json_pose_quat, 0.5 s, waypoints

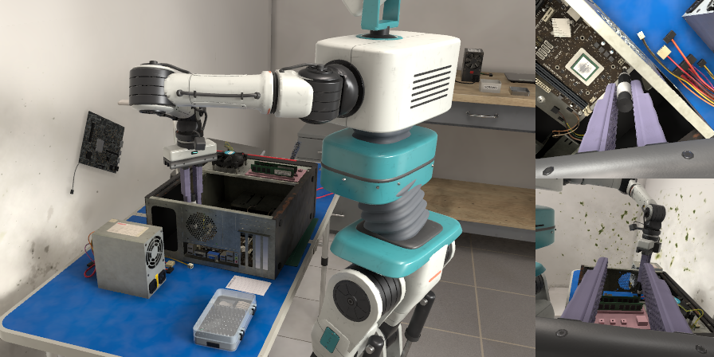R 448 -223 353, -23 97 1, 97 23 0, 42. L 441 243 154, 0 0 -100, 24 97 0, 17. Base. Camera -555 1032 739, 63 -68 -38, -73 -68 1
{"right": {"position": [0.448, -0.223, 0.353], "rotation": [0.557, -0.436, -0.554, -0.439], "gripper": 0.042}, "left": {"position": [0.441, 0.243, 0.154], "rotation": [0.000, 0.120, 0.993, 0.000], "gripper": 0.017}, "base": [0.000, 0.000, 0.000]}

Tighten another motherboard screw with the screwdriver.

{"right": {"rotation": [0.555, -0.438, -0.555, -0.438]}, "left": {"position": [0.441, 0.243, 0.158], "rotation": [-0.003, -0.024, 1.000, -0.002], "gripper": 0.000}}
